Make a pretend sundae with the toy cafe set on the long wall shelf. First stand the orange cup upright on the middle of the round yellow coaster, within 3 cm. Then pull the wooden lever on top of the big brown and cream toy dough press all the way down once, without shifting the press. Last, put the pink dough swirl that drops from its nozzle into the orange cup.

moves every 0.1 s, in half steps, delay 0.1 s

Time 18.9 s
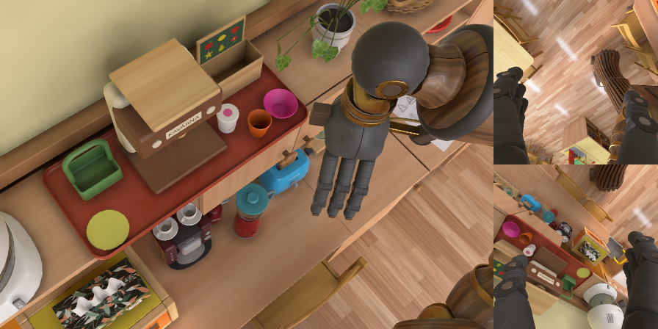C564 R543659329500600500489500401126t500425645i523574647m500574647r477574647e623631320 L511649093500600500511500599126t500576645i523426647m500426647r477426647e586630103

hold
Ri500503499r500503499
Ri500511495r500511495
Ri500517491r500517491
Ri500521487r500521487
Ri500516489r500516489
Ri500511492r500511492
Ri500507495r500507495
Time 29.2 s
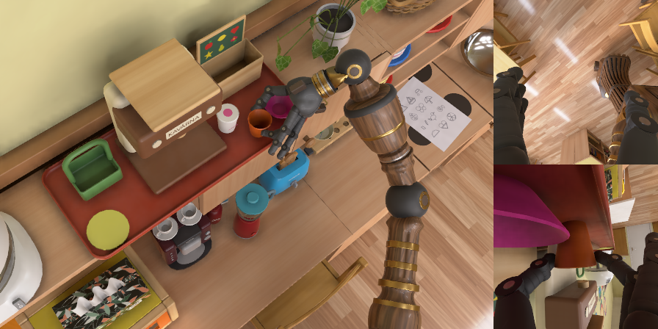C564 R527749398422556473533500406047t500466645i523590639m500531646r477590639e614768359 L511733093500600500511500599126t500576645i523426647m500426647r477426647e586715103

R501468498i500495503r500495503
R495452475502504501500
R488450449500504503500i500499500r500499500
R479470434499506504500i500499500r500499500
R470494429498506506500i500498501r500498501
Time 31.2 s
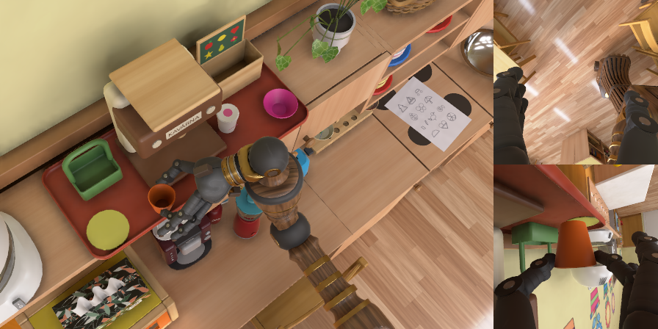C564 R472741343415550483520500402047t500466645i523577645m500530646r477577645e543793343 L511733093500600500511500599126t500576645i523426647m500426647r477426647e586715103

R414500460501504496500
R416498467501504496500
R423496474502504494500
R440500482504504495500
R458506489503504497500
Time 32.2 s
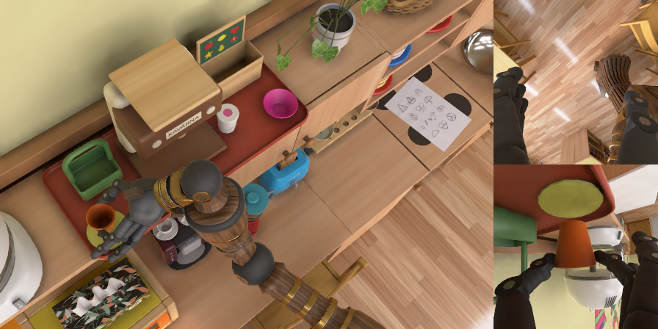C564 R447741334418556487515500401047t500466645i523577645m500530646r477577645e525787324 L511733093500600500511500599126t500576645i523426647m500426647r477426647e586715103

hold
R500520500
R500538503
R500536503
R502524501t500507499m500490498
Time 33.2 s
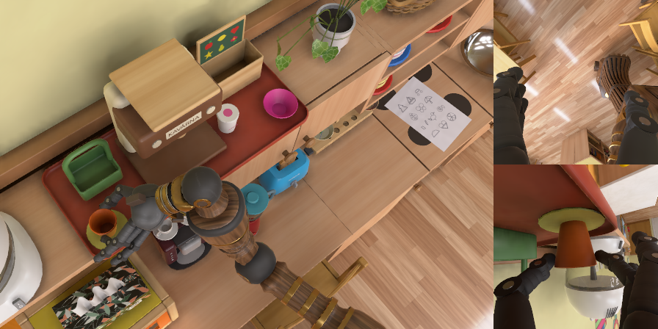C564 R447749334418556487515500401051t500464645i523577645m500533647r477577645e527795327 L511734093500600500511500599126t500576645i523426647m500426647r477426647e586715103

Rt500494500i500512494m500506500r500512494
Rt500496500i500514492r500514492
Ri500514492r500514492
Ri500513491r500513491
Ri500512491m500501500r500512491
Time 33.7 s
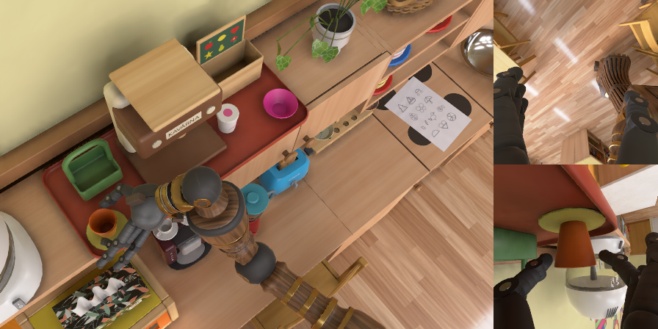C564 R447749334418556487515500401062t500459645i523594636m500539647r477594636e527795327 L511734093500600500511500599126t500576645i523426647m500426647r477426647e586715103

hold
Ri500505496r500505496
hold
Ri500501499r500501499
R504496501t500498500m500503500
R516482503
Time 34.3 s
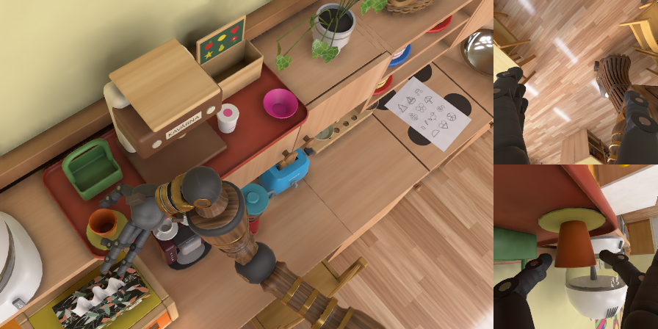C564 R447749334418556487515500401062t500459645i523602630m500539647r477602630e527794327 L511734093500600500511500599126t500576645i523426647m500426647r477426647e586715103

R532462505t500498500i500502498m500502500r500502498
R542440506501502506500
R544424503500502513500t500504500i500502498m500496500r500502498
R541410497502504520500t500512500m500488500
R535402495505506522500m500488500
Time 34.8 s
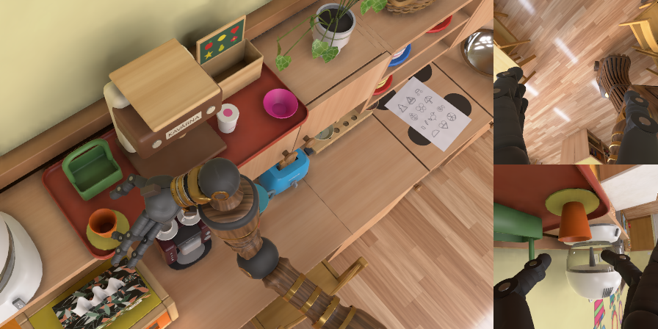C564 R456734335414550489514501401063t500459645i523600631m500540647r477600631e528786329 L511733093500600500511500599126t500576645i523426647m500426647r477426647e586715103

R532398495506506521500t500512500m500488500
R534398499506508518500t500512500m500488500
R538400508506510518500t500503499i500502498m500495499r500502498
R539402516506510518500t500503500m500497500
R538408529506512515500t500502499m500497499
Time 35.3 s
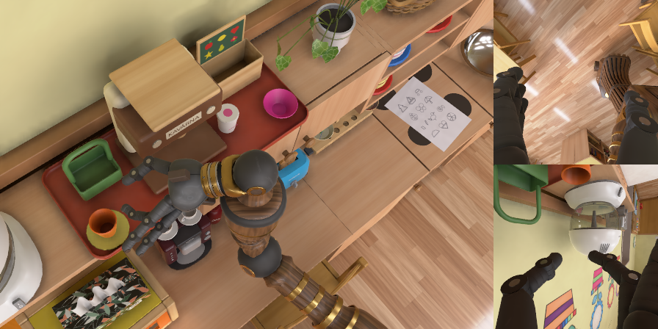C564 R466706336406534498506509401033t500473645i523600632m500524646r477600632e528769325 L511734093500600500511500599126t500576645i523426647m500426647r477426647e586715103

R541414541506512515500t500506499i500502498m500492498r500502498
R540428558506512515500t500501500i500503497m500499500r500503497
R539444578504514514500t500503499i500503498m500496499r500503498
R538464593503514513500t500501500i500504496m500502501r500504496
R537478597501514511500i500503497m500498500r500503497
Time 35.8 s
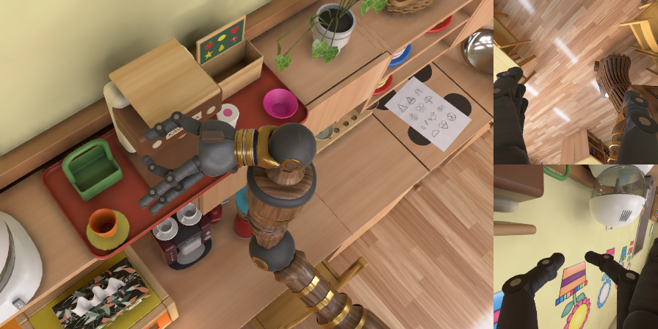C564 R476686352403522510493514401025t500476644i523600632m500519646r477600632e535757328 L511734093500600500511500599126t500576645i523426647m500426647r477426647e586715103

R533494596501512508500t500504499i500498501m500493498r500498501
R529506588501510508500t500507498i500494505m500488496r500494505
R520522558502508507500t500500501i500502499m500503501r500502499
R510532529
R502522510
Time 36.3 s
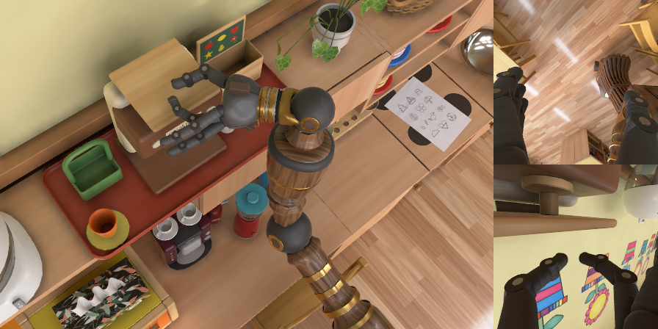C564 R484688373403514519483514402017t500480644i523600631m500515645r477600631e543763338 L511733093500600500511500599126t500576645i523426647m500426647r477426647e586715103

Rm500504501
hold
hold
hold
hold
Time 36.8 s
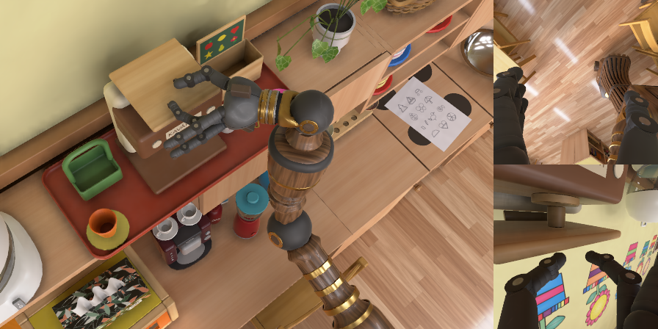C564 R484690374403514519483514403025t500478645i523602629m500521646r477602629e543764339 L511734093500600500511500599126t500576645i523426647m500426647r477426647e586715103

R499500502
hold
hold
hold
R502510501499500502500
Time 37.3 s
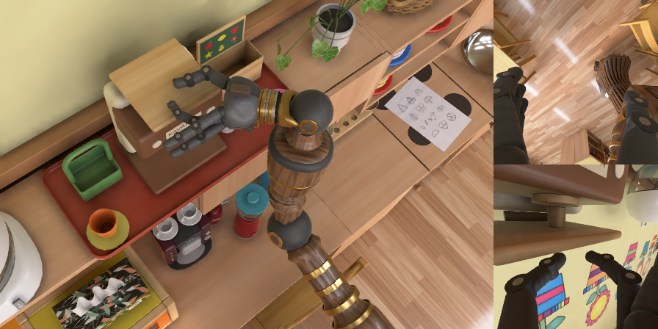C564 R484690374403514519483514403025t500478645i523602629m500521646r477602629e543764339 L511734093500600500511500599126t500576645i523426647m500426647r477426647e586715103

R503520500
R500524500
R500524500
R500528500
R499536502
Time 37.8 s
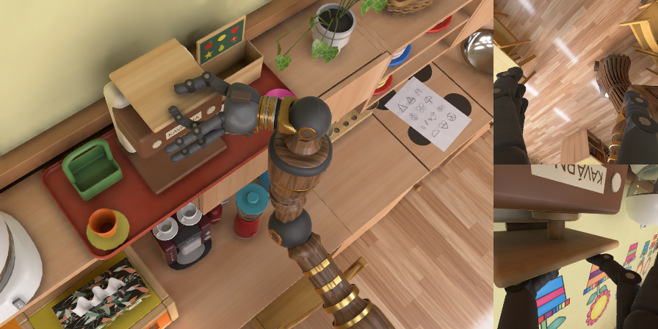C564 R484695374403513519482513402024t500478645i523602629m500520646r477602629e545771342 L511734093500600500511500599126t500576645i523426647m500426647r477426647e586715103

R498540506
R497546510m500504501
R496550512
R493552515m500506502
R490550515m500507502 L495496509
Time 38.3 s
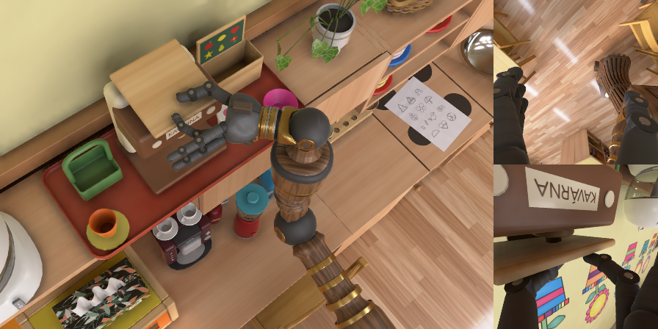C564 R485700372402510519482515403025t500476645i523602629m500519646r477602629e549779347 L512734092500600500511500599126t500576645i523426647m500426647r477426647e586715103

R488548518m500506501
R486544520
Rt500503499m500503500
Rm500501500
Rm500499500
R488534521t500506498i500498501m500493498r500498501
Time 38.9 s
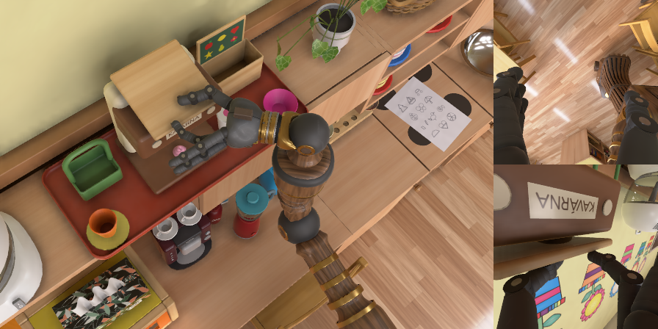C564 R485702372402509519483518403031t500475645i523602629m500523647r477602629e551782348 L512734091500600500511500599126t500576645i523426647m500426647r477426647e586715103

R494514513t500510497i500495504m500488496r500495504
R501490506t500511497i500494505m500486496r500494505
R502466501i500494505m500491497r500494505
R505450497t500507498i500494505m500497500r500494505
R521446486496502499500t500501500i500493505m500501501r500493505
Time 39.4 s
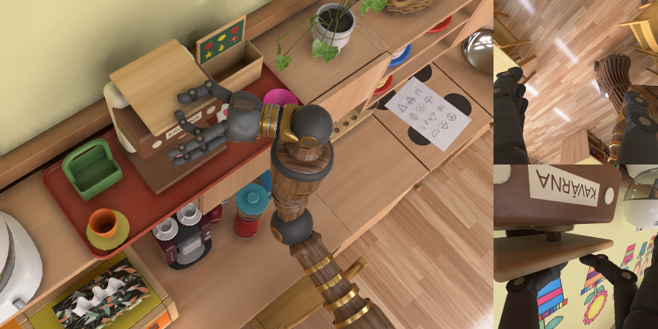C564 R486695372403513519483514403009t500484643i523595635m500510643r477595635e545771342 L511734093500600500511500599126t500576645i523426647m500426647r477426647e586715103

R543454476496502502500t500498501m500504502
R565488471495502503500t500495501i500499500m500508502r500499500
R578528468493504505500t500489501i500507494m500513502r500507494
R570562480493506502500t500486501i500512491m500516501r500512491
R556580491491504498500t500488501m500513501
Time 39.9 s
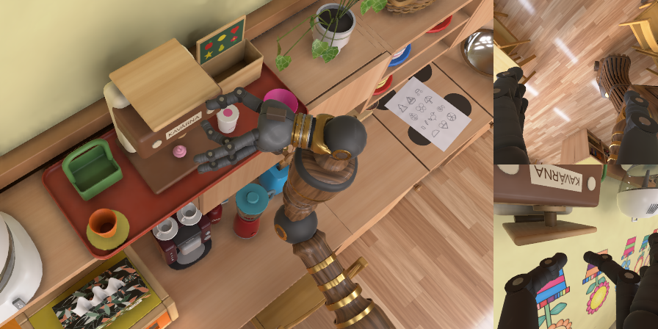C564 R502696364403511522479509403030t500475644i523597634m500523646r477597634e552775348 L511733093500600500511500599126t500576645i523426647m500426647r477426647e586715103

R536578501490504497500
R522568505491504495500
R516562505492502494500
R511554506492502491500
R505542509492504491500
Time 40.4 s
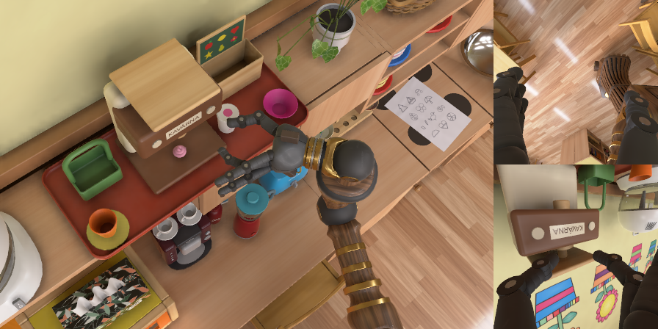C564 R508714366405518525475502403045t500468645i523602629m500531647r477602629e582787361 L511733093500600500511500599126t500576645i523426647m500426647r477426647e586715103

R501536511494504492500
R500536510494504492500
R501534508493504489500e622456499
R498528506493504489500e624428485
R493522505492504488500e599420477
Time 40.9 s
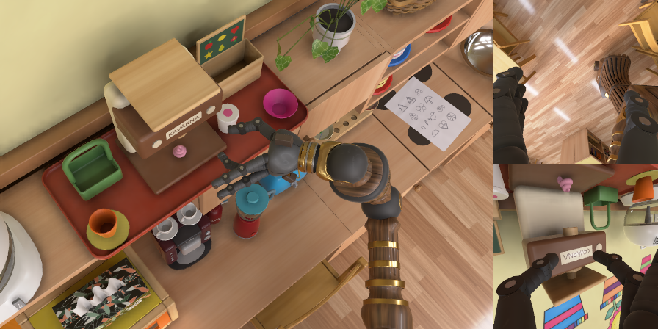C564 R508724368408527528470498405045t500468645i523602629m500531647r477602629e611778361 L511733093500600500511500599126t500576645i523426647m500426647r477426647e586715103

R490520502493504487500e560434477
R488522506494504488500e534448481
R485526509491506485500e530438476
R478526511490510481500e531404458
R474524510488512477500
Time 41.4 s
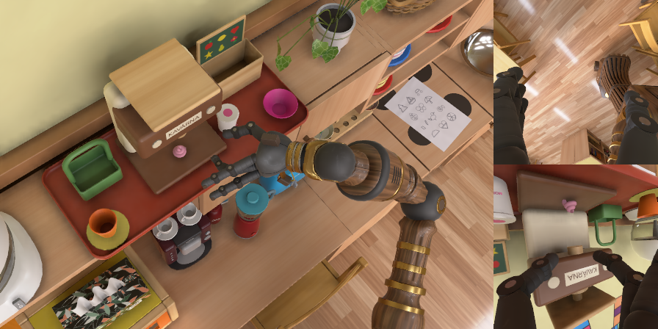C564 R504731371415542531464496407045t500468645i523602629m500531647r477602629e623757353 L511733093500600500511500599126t500576645i523426647m500426647r477426647e586715103

R470524509486512476500
R464524509486514473500
R467520509489512476500
R472512506493508484500
R485506503495504491500
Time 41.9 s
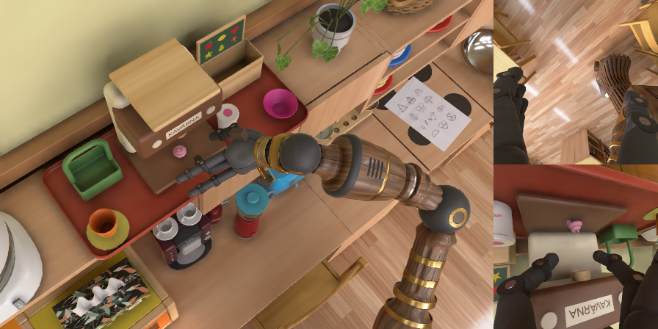C564 R495737372430563534452495412045t500468645i523602629m500531647r477602629e616730339 L510734093500600500511500599126t500576645i523426647m500426647r477426647e586715103

hold
R503500500
hold
hold
hold
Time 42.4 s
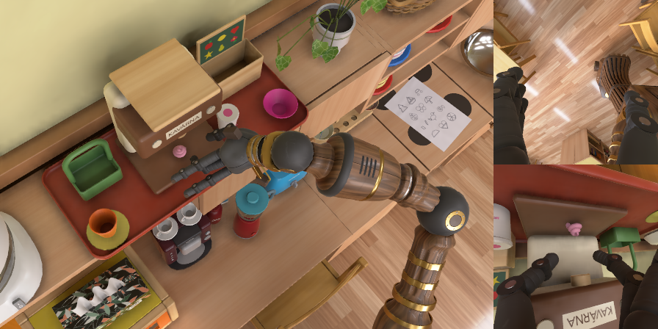C564 R495738373431564534452494413045t500468645i523602629m500531647r477602629e614729338 L511733093500600500511500599126t500576645i523426647m500426647r477426647e586715103

hold
R501498498
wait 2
R488514506t500501500
R474532513m500499500
R462548521
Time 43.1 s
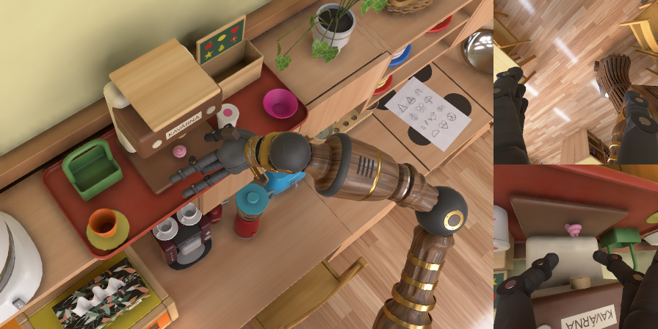C564 R492741374431564534452495413044t500468645i523602629m500531647r477602629e613730339 L511733093500600500511500599126t500576645i523426647m500426647r477426647e586715103

R457556524
R462548521502500501500
R471536513
R481524508
R488516506
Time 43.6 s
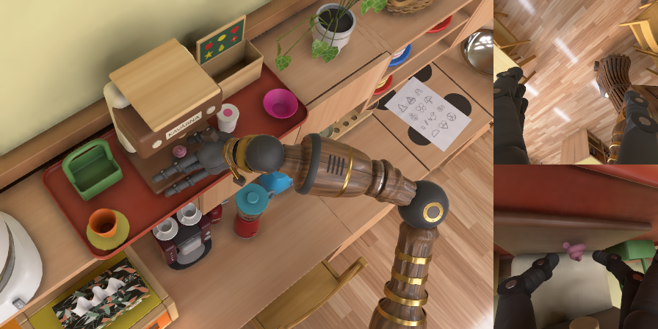C564 R483752378431564534452495412043t500469645i523602629m500530647r477602629e606732342 L511733093500600500511500599126t500576645i523426647m500426647r477426647e586715103

R495510503
hold
hold
Rt500504500m500496500
Rt500512500m500488500
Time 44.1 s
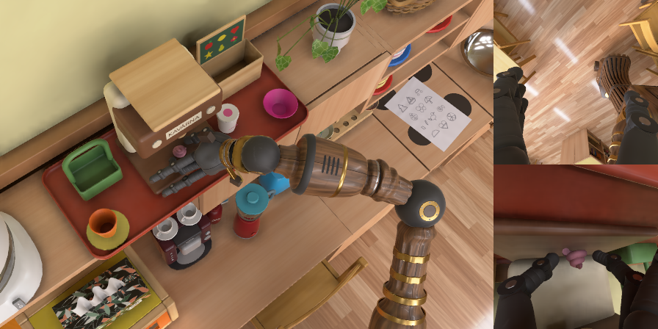C564 R483754379431564534452495413042t500469645i523602629m500529647r477602629e605733343 L511733093500600500511500599126t500576645i523426647m500426647r477426647e586715103

Rt500512500m500488500
Rm500492500
Rt500504499i500499501m500494499r500499501
Rt500503500i500500499m500497500r500500499
Rt500502499m500497499
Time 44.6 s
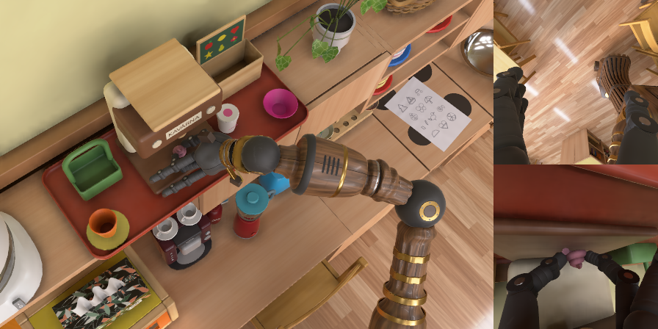C564 R482754379431564534452495412020t500480645i523602630m500518647r477602630e605733343 L511733093500600500511500599126t500576645i523426647m500426647r477426647e586715103

Rt500503499i500498501m500496499r500498502
Rt500504499i500498502m500495498r500498502
Ri500499501r500498501
Rr500498501
Ri500499500r500499501
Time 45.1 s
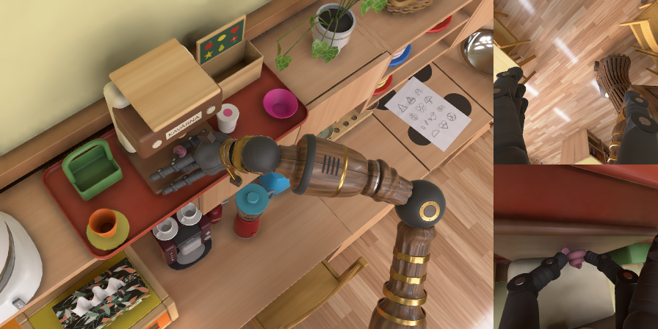C564 R482754379431564534452495412019t500481645i523597634m500517646r477596634e605733343 L511733093500600500511500599126t500576645i523426647m500426647r477426647e586715103

Rr500495503
R501496498
R505482497i500496503r500497502
R512466494r500498501
R520458488501496506500
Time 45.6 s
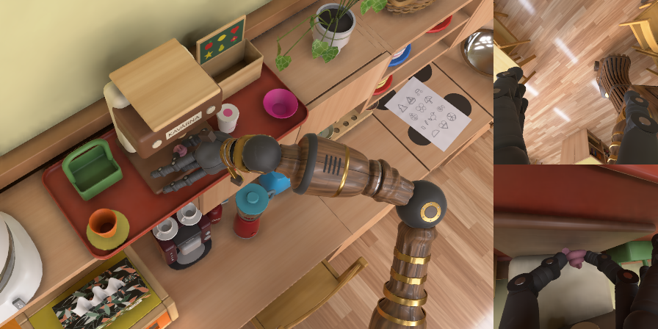C564 R484750378431564534452495412019t500481645i523593637m500517646r477592637e606731341 L511733093500600500511500599126t500576645i523426647m500426647r477426647e586715103

R528462482504490511500
R532484480505484517500
R530504476505480519500
R520512472503480518500
R511514470503482515500
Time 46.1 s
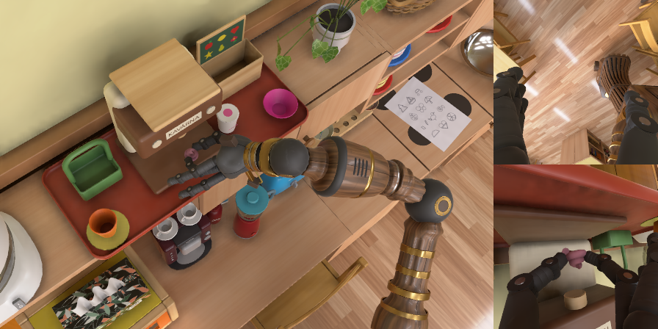C564 R491746372418551525466492406019t500481645i523591638m500517646r477590638e616752352 L511733093500600500511500599126t500576645i523426647m500426647r477426647e586715103

R502512468506482512500t500504499i500499501m500495499r500500501
R495510468504482511500i500498501m500494499r500499501
R493508474502484507500m500494498r500497502
R488506483500488503500t500504499m500493498e415602516
R487502484500494500500t500505499i500498501r500498501e394596504
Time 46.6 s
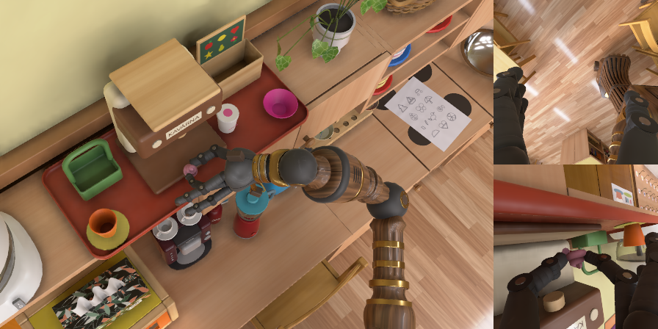C564 R490749364411543513482493402019t500481645i523589639m500517647r477588640e601785362 L511733093500600500511500599126t500576645i523426647m500426647r477426647e586715103

R485498480500494500500e407566497
R486498479500494500500e441536493
R488498483502496501500
R490498484502496501500
R484496482500494500500
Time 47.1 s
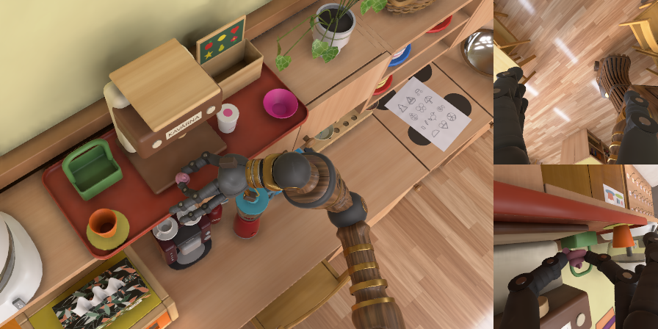C564 R486748359410543509487493401018t500481645i523588640m500517647r477587640e584796361 L511733093500600500511500599126t500576645i523426647m500426647r477426647e586715103

R467490473500490500500
R455486466500488500500
R448484460501488498500
R439476455501488496500
R430470450500486497500
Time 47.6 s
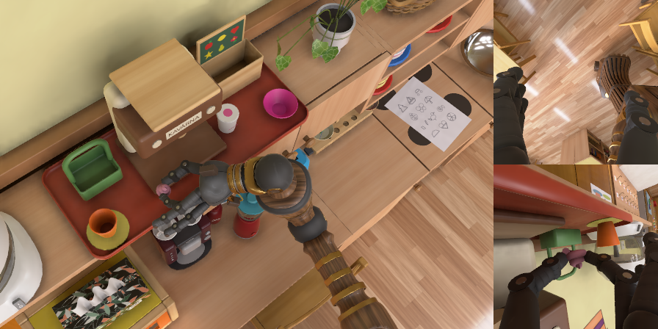C564 R473744350410544499498493400018t500481645i523588640m500517647r477587640e553800349 L511733093500600500511500599126t500576645i523426647m500426647r477426647e586715103

R424470448500486497500
R421472451503488497500
R420472456501488498500
R426480461501490498500
R443498472501494498500
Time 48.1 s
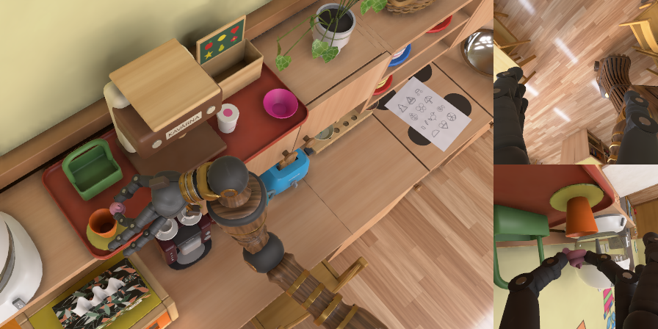C564 R452737337413547488510494401018t500481645i523588640m500517647r477587640e529790329 L511734093500600500511500599126t500576645i523426647m500426647r477426647e586715103

R463514482500496500500
R485522493
R500522500
hold
hold
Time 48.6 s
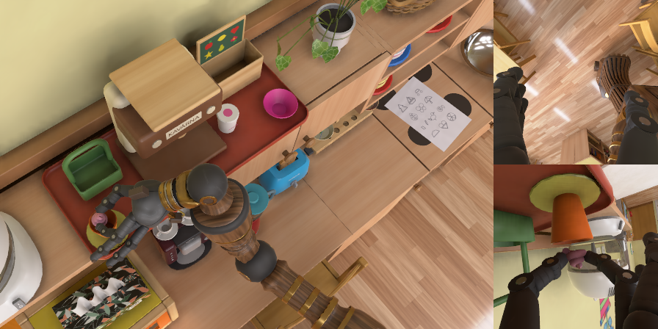C564 R447742334413547486512494401018t500481645i523588640m500517647r477587640e527793327 L511733093500600500511500599126t500576645i523426647m500426647r477426647e586715103

hold
hold
Rt500503499m500496499r500499500
Rt500501500m500499500r500499500
R502500501t500499500m500501500r500501500
Rt500497500m500502500r500501500
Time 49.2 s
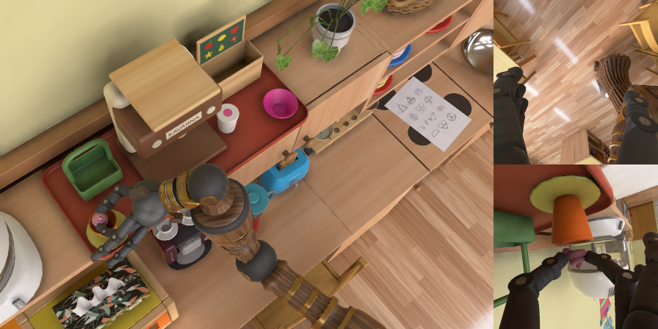C564 R447741334413547486512494401019t500481645i523588640m500518647r477586640e528793328 L511733093500600500511500599126t500576645i523426647m500426647r477426647e586715103

Rt500496500m500503500
Rt500494500i500502499m500505500r500501499
Rt500493500i500508495m500507500r500508495
Ri500511492r500511492
Ri500510492r500511492
